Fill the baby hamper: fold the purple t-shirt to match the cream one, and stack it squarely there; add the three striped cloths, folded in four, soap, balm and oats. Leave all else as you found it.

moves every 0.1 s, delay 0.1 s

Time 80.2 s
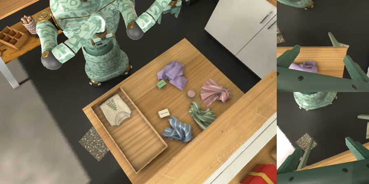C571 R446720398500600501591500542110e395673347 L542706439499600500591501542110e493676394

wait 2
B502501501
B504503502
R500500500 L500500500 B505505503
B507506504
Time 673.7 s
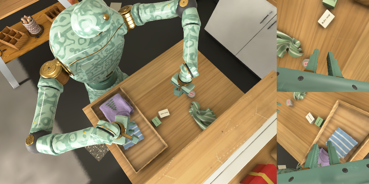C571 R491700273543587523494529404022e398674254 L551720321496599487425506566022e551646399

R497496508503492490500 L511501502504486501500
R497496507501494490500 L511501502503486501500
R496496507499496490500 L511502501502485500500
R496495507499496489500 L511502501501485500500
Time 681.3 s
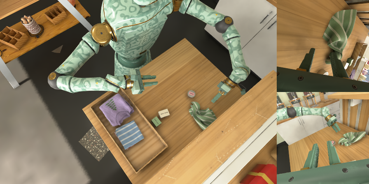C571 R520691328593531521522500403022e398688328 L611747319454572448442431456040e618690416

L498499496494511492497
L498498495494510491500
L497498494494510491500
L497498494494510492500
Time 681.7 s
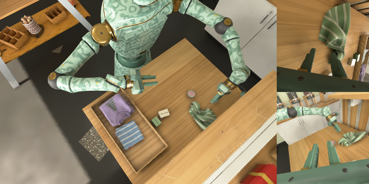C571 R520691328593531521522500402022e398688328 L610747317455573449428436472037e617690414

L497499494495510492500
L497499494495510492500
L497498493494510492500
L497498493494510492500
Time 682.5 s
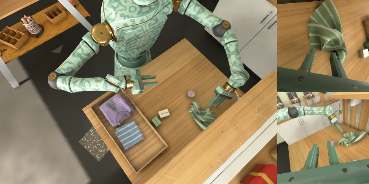C571 R520691328593531521522500402022e398688328 L608746311457575449411454507034e613690408

L496499493495510492500
L497498494494510492500
L497499495494510492500
L496500495496508493500
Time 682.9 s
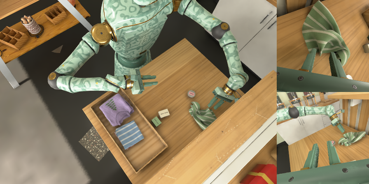C571 R520691328593531521522500402022e398688328 L606746308459576449409468526034e611690405

L495502494498504497500
L495504494
L495508494
L495509494
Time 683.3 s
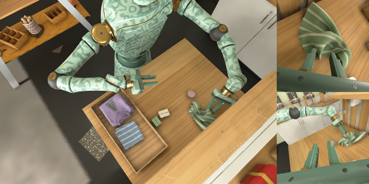C571 R520691328593531521522500402022e398688328 L604747305459576450409471530034e609691402

L495509495
L496508496
L497507496
L498504498
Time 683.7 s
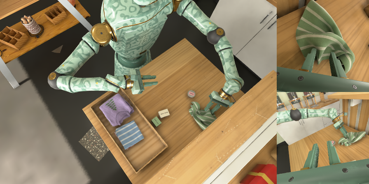C571 R520691328593531521522500402022e398688328 L603751303459576450409471529034e605693399

hold
L500500500
L500500500
hold
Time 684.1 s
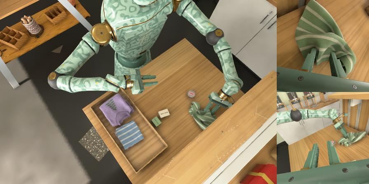C571 R520691328593531521522500402022e398688328 L602752303459576449409471529034e604694398

hold
L501500500500500499491
L501500499500500499482
L501500499
L501501499
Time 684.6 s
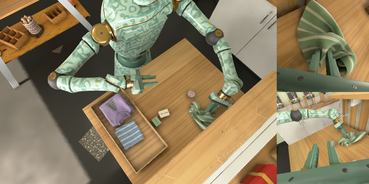C571 R520691328593531521522500402022e398688328 L603752302460576450409471529016e604694398

hold
hold
hold
L500499501499500500492
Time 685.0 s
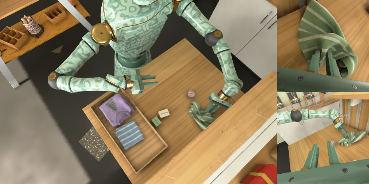C571 R520691328593531521522500402022e398688328 L603753302460576450409471529016e603694397

L500499501499500500492
L500499500500500500492
L499499500500500500495
hold
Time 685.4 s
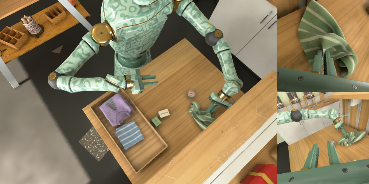C571 R520691328593531521522500403022e398688328 L603753302460576449409471529006e603695397

hold
hold
hold
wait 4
L497492503
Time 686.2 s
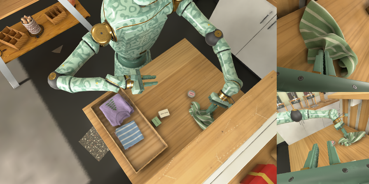C571 R520691328593531521522500402022e398688328 L603753302460576449409471529002e603695397

L494484506
L492477509
L490474510501500500500
L488472510501502498500
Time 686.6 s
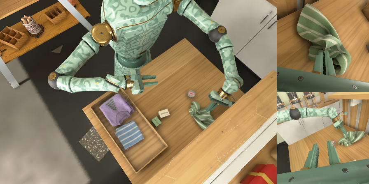C571 R520691328593531521522500403022e398688328 L601747304460576449409472529002e608691402

L487471509501505495500
L485468509501506494500
L484467508501507493500e503471504
L485467507500507493500e501471502
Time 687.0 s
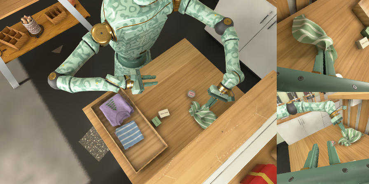C571 R520691328593531521522500403022e398688328 L594733308463580452409479535002e613678407

L485468505500506494500
L485469504501506493500
L485469502501507492500
L486470501500507492500
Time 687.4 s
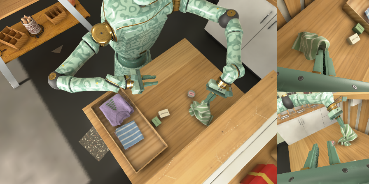C571 R520691328593531521522500403022e398688328 L589721310467583455410487542002e613670407

L486471501500507493500
L486471500501507493500
L487470499501507492500
L486470500500507492500
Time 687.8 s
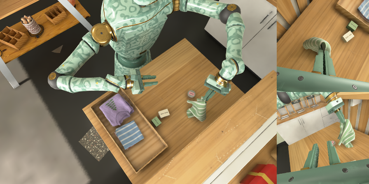C571 R520691328593531521522500403022e398688328 L583709310472587459414496551002e609660405

L487469501500507493500
L487467502501507495500
L486465502502506496500
L485463502503506497500
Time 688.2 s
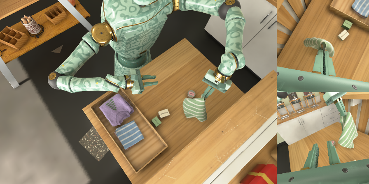C571 R520691328593531521522500403022e398688328 L577696310477590463420504560002e603651403

L486462502503506497500
L486462503503505498500
L487463505502505498500
L487465507502506497500
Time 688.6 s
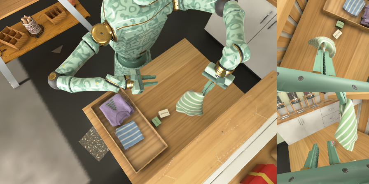C571 R520691328593531521522500402022e398688328 L570678311478592469426505567002e592641399

L488468510502506497500
L488470515502505498500
L489472521502505499500
L488473527502505500500
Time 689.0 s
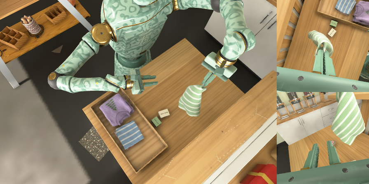C571 R519691328593531521522500403022e398688328 L566666315479594473431506573002e587636400

L487474532502505500500
L487475536502505500500
L487476537502505500500
L488478536501505500500
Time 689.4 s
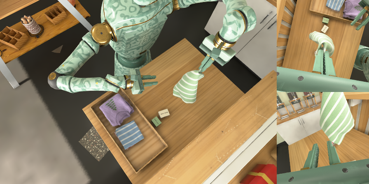C571 R519691328593531521522500403022e398688328 L561655328478595476437505577002e589628408

L489481533502505500500
L491485528502505500500e501489517
L493489521502505500500e499491513
L496493512
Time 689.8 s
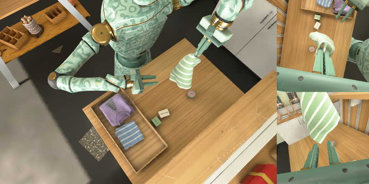C571 R519691328593531521522500403022e398688328 L556647343476595480444503583002e590622418

hold
hold
hold
hold
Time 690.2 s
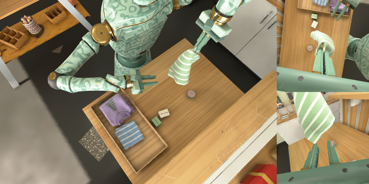C571 R520691328593531521522500402022e398688328 L555646345476595481445503583002e590622419

hold
hold
hold
hold
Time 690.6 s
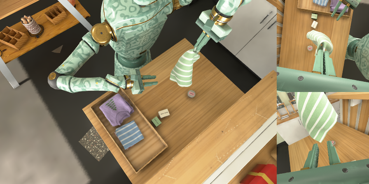C571 R520691328593531521522500403022e398688328 L555646345476595481445503583002e590622419

hold
hold
hold
hold
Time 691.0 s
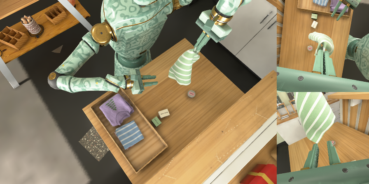C571 R519691328593531521522500403022e398688328 L555646345476595481445503583002e590622419

hold
hold
hold
hold
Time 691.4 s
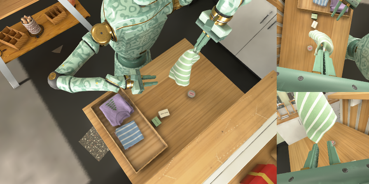C571 R519691328593531521522500402022e398688328 L555646345476595481445503583002e590622419

hold
hold
hold
hold
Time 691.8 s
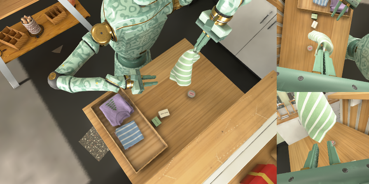C571 R519691328593531521522500402022e398688328 L555646345476595481445503583002e590622419

hold
hold
hold
hold
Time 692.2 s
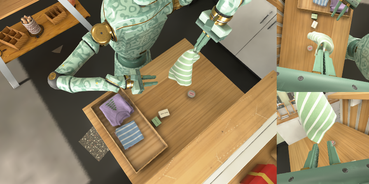C571 R519691328593531521522500402022e398688328 L555646345476595481445503583002e590622419

hold
hold
hold
hold
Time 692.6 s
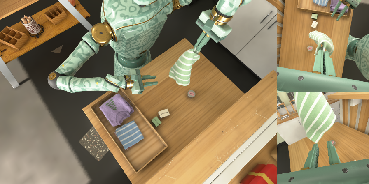C571 R519691328593531521522500402022e398688328 L555646345476595481445503583002e590622419

hold
hold
hold
hold
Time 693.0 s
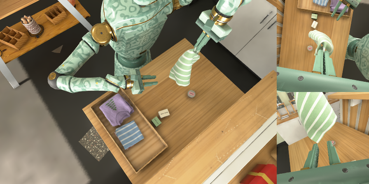C571 R519691328593531521522500402022e398688328 L555646345476595481445503583002e590622419

hold
hold
hold
hold
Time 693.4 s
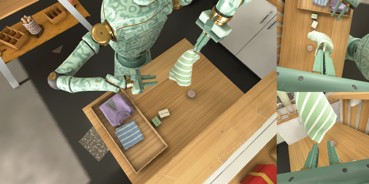C571 R519691328593531521522500402022e398688328 L555646345476595481445503583002e590622419

hold
hold
L500500501501494501500
L500500501502488502500
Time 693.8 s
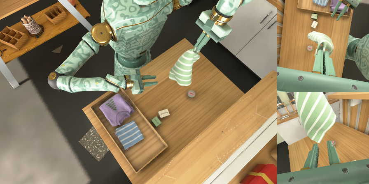C571 R519691328593531521522500402022e398688328 L555646345476595481444502583002e590622419

L500499501503486502500
L501499500503485502500
L501499500503485502500
L501500501503485502500
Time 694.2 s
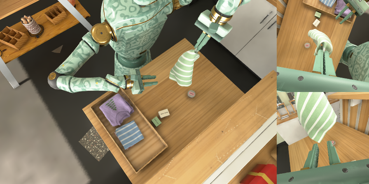C571 R519691328593531521522500402022e398688328 L556646345477595480428497569002e590621419

L500499501503486502500
L500499501502486502500
L501499501502485502500
L501500501503485503500
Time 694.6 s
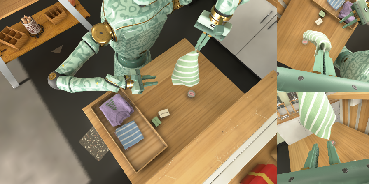C571 R519691328593531521522500403022e398688328 L556646345479596480415492552002e590621420

L501500501503486503500e503503498
L501500501503486502500
L501499501503485502500
L501499501503485502500
